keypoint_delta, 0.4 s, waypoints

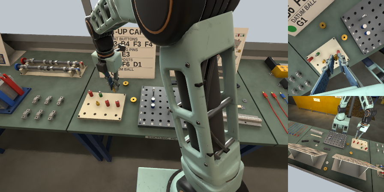R -143 473 443, -1 100 1, 92 1 -40, 16. Base. Camera 625, 0 77 63, 100 0 0

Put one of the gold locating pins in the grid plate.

R644504505514501501491500498 B500500500
